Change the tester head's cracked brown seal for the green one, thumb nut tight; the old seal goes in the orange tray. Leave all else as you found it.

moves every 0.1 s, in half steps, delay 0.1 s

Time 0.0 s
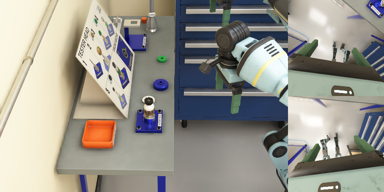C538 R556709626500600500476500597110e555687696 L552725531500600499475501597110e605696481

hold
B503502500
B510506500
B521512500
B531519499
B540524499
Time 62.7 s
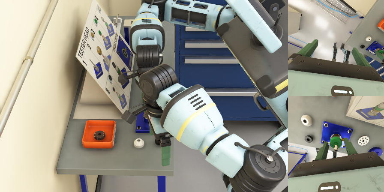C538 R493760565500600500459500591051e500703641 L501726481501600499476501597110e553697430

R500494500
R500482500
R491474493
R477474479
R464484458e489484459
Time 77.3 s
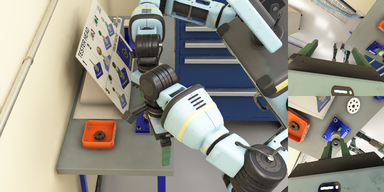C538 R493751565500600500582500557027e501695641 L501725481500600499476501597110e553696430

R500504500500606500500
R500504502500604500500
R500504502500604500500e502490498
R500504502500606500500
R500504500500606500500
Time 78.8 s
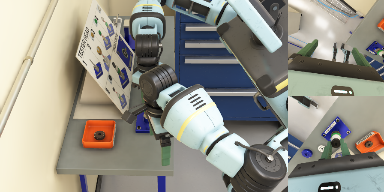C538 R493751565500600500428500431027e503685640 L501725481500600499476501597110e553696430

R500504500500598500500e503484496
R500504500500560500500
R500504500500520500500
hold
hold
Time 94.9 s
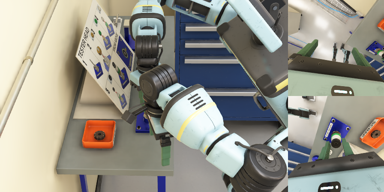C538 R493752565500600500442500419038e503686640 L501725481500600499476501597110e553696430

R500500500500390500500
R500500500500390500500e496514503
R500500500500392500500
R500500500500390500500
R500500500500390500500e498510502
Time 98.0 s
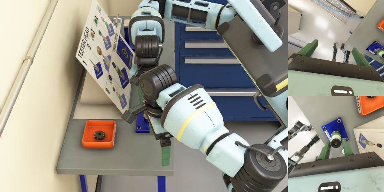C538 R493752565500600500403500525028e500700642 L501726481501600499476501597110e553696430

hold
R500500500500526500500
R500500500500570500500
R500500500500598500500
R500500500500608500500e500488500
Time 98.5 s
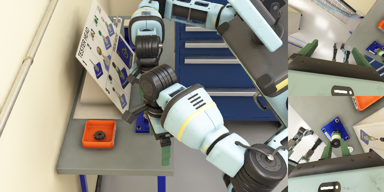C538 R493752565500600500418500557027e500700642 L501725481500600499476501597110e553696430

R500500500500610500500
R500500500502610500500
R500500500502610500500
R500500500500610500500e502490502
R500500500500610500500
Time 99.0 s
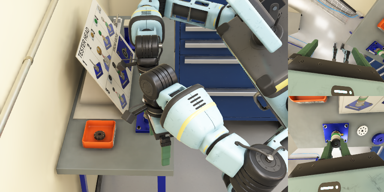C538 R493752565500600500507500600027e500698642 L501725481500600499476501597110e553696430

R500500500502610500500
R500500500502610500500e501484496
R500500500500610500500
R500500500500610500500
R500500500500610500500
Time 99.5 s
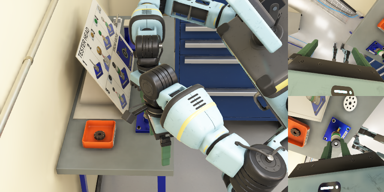C538 R493752565500600500590500544027e501695642 L501725481500600499476501597110e553696430

R500500500500610500500e502488500
R500500500500610500500
R500500500500610500500e501488496
R500500500500610498500
R500500500500610498500e501488496
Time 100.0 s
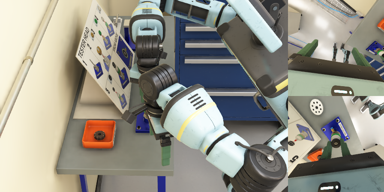C538 R493752565500600500577500436027e501692641 L501725481500600499476501597110e553696430

R500500500500608500500
R500500500500608500500e504484497
R500500500500610498500
R500500500500610500500
R500500500500610500500e504484497
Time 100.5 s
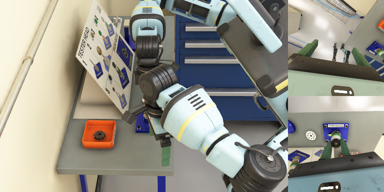C538 R493752565500600500494500400027e502689641 L501726481500600499476501597110e553696430

R500500500500610500500
R500500500500610500500
R500500500500610500500
R500500500500610500500e504484497
R500500500500584500500
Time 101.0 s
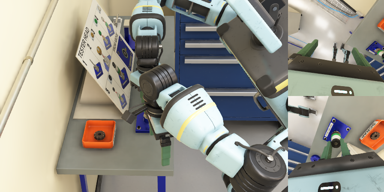C538 R493752565500600500411500455027e503685640 L501725481500600499476501597110e553696430

R500500500500540500500
hold
hold
R500500500500500500515
R500500500500500500511
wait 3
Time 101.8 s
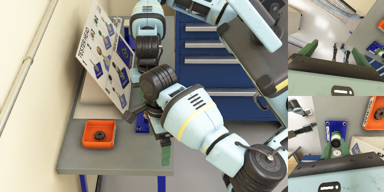C538 R493752565500600500402500481027e503684640 L501725481500600499476501597110e553696430

hold
hold
hold
R500500500500494500500
R500500500500456500500
R500500500500416500500
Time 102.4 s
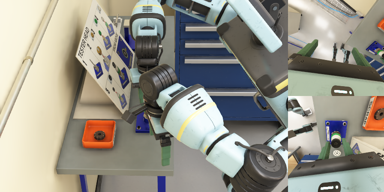C538 R493752564500600500403500475038e503685640 L501725481500600499476501597110e553696430

R500502500500400500500e498508502
R500500500500398500500
R500500500500396500500
R500500500500396500500
R500500500500396500500e498508502
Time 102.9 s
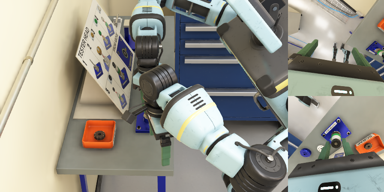C538 R493752565500600500464500407038e502689641 L501725481500600499476501597110e553696430

R500500500500396500500
R500500500500396500500
R500500500500396500500
R500500500500396500500e498508502
R500502500500396500500
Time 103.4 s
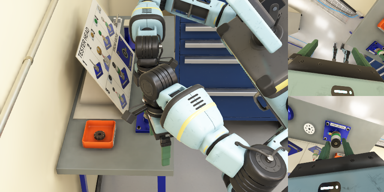C538 R493752565500600500566500425038e501692641 L501725481500600499476501597110e553696430

R500500500500396500500
R500500500500396498500e498510500
R500500500500396498500
R500500500498396500500
R500500500498396500500e500504502
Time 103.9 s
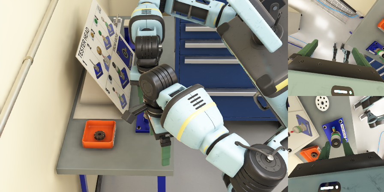C538 R493752565500600500600500504038e501695642 L501725481500600499476501597110e553696430

R500500500500404500500
R500500500500440500500
R500500500500480500500
hold
hold
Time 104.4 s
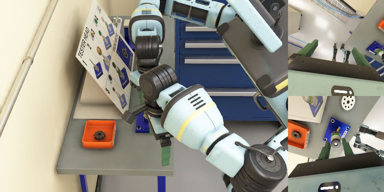C538 R493752565500600500582500557038e501695642 L501725481500600499476501597110e553696430

R500500500500500500462
hold
hold
hold
R500500500500508500500
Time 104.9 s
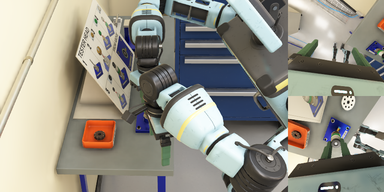C538 R493752565500600500582500557027e501695642 L501725481500600499476501597110e553696430

R500500500500546500500
R500500500500586500500
R500500500500604500500e502490500
R500500500500608500500
R500500500500608500500
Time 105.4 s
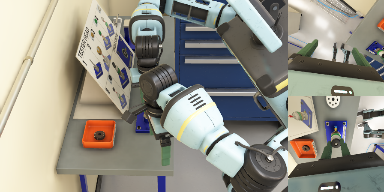C538 R493752565500600500600500496027e501694641 L501726481501600499476501597110e553696430

R500500500500608500500e501488496
R500500500500608500500
R500500500500608500500e504482497
R500500500500608500500
R500500500500608500500
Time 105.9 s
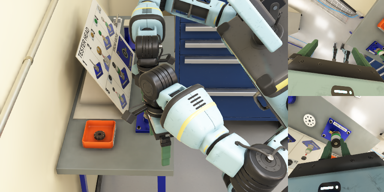C538 R493752565500600500548500413027e502690641 L501726481501600499476501597110e553696430

R500500500500608500500
R500500500500608500500e502488498
R500500500500608500500
R500500500500602500500e504484497
R500500500500566498500
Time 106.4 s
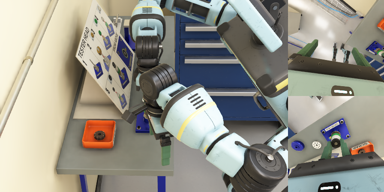C538 R493752565500600500452500412027e502687641 L501725481500600499476501597110e553696430

hold
R500500500500506500500
hold
hold
R500500500500522500500
R500500500500538500500
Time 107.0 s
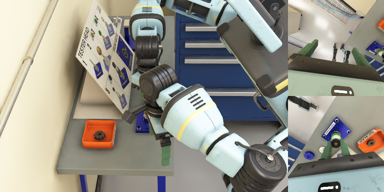C538 R493752565500600500432500426027e502687641 L501725481500600499476501597110e553696430

R500500500500530500500
hold
hold
R500500502500504500523
hold
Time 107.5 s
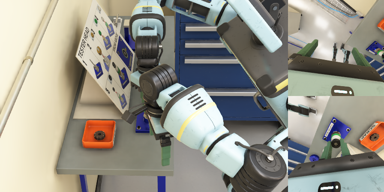C538 R493752564500600500424500435027e503687641 L501725481500600499476501597110e553696430

hold
hold
R500498498500500500540
R500488498500500500540
R500472500500500500540
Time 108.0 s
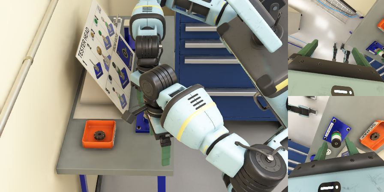C538 R493752565500600500423500436071e503686641 L501725481500600499476501597110e553696430

R500452502502502500532
R504434501
R517422504500500500500e519456506
R527418507e522456511
R538432509
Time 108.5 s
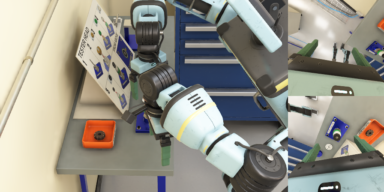C538 R496733565500600500423500436110e507677642 L501725481500600499476501597110e553696430

R540452511
R532474510
R521490505
R510498503
hold
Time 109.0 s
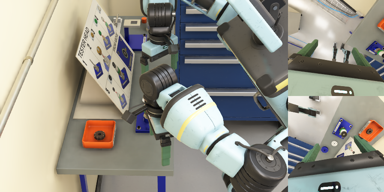C538 R504726567500600500423500436110e509674644 L501726481500600499476501597110e553696430

hold
hold
hold
hold
hold
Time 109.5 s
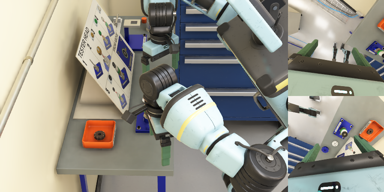C538 R504726567500600500423500436110e509674644 L501725481500600499476501597110e553696430

hold
hold
hold
hold
hold
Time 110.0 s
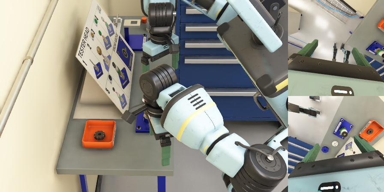C538 R504726567500600500423500436110e509674644 L501725481500600499476501597110e553696430

done
